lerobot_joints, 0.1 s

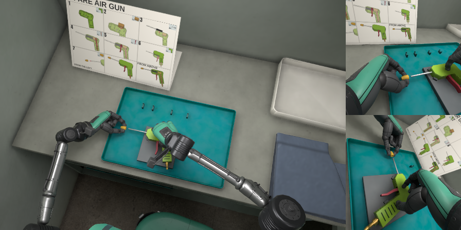R joints 64 -1 -85 76 44 -55 29, 431 218 57, 0 1 -100, 60 80 1, 23, tips 13 19 124, 15 72 125, 6 43 74, -10 40 66, -22 39 60. L joints -12 42 17 91 91 -54 -6, 436 382 36, 10 -68 -73, -99 -14 0, 1, tips 15 -37 124, 16 -60 125, 7 -45 62, -10 -43 56, -22 -42 51. Torso joints 328. Camera 159 75 1087, 35 12 -93, 33 -94 0
{"right_j1.pos": 63.9, "right_j2.pos": -1.1, "right_j3.pos": -84.6, "right_j4.pos": 76.4, "right_j5.pos": 43.9, "right_j6.pos": -54.7, "right_j7.pos": 28.7, "right_grip.pos": 24, "right_thumb_x.pos": 13.4, "right_thumb_y.pos": 19.1, "right_thumb_z.pos": 123.9, "right_index_x.pos": 14.7, "right_index_y.pos": 71.9, "right_index_z.pos": 125.0, "right_middle_x.pos": 6.2, "right_middle_y.pos": 43.3, "right_middle_z.pos": 74.2, "right_ring_x.pos": -9.8, "right_ring_y.pos": 40.2, "right_ring_z.pos": 66.1, "right_little_x.pos": -21.5, "right_little_y.pos": 38.8, "right_little_z.pos": 59.7, "left_j1.pos": -11.6, "left_j2.pos": 42.2, "left_j3.pos": 17.0, "left_j4.pos": 90.6, "left_j5.pos": 90.7, "left_j6.pos": -54.4, "left_j7.pos": -5.7, "left_grip.pos": 1, "left_thumb_x.pos": 15.3, "left_thumb_y.pos": -36.7, "left_thumb_z.pos": 124.0, "left_index_x.pos": 15.9, "left_index_y.pos": -59.5, "left_index_z.pos": 125.1, "left_middle_x.pos": 6.9, "left_middle_y.pos": -44.9, "left_middle_z.pos": 62.4, "left_ring_x.pos": -10.2, "left_ring_y.pos": -43.4, "left_ring_z.pos": 55.7, "left_little_x.pos": -21.8, "left_little_y.pos": -41.8, "left_little_z.pos": 50.9, "t1.pos": 328.4}

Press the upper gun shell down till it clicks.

{"right_j1.pos": 62.8, "right_j2.pos": -1.2, "right_j3.pos": -85.5, "right_j4.pos": 75.1, "right_j5.pos": 43.0, "right_j6.pos": -53.4, "right_j7.pos": 28.7, "right_grip.pos": 24, "right_thumb_x.pos": 15.2, "right_thumb_y.pos": 20.0, "right_thumb_z.pos": 124.5, "right_index_x.pos": 14.9, "right_index_y.pos": 73.2, "right_index_z.pos": 125.4, "right_middle_x.pos": 6.1, "right_middle_y.pos": 43.0, "right_middle_z.pos": 74.2, "right_ring_x.pos": -10.0, "right_ring_y.pos": 40.2, "right_ring_z.pos": 65.8, "right_little_x.pos": -21.3, "right_little_y.pos": 38.9, "right_little_z.pos": 59.7, "left_j1.pos": -10.9, "left_j2.pos": 42.4, "left_j3.pos": 16.7, "left_j4.pos": 89.9, "left_j5.pos": 90.9, "left_j6.pos": -54.6, "left_j7.pos": -5.8, "left_grip.pos": 0, "left_thumb_x.pos": 16.5, "left_thumb_y.pos": -48.7, "left_thumb_z.pos": 120.1, "left_index_x.pos": 17.9, "left_index_y.pos": -46.6, "left_index_z.pos": 121.0, "left_middle_x.pos": 6.8, "left_middle_y.pos": -44.4, "left_middle_z.pos": 62.5, "left_ring_x.pos": -10.4, "left_ring_y.pos": -42.9, "left_ring_z.pos": 55.9, "left_little_x.pos": -21.4, "left_little_y.pos": -41.8, "left_little_z.pos": 50.9, "t1.pos": 327.4}
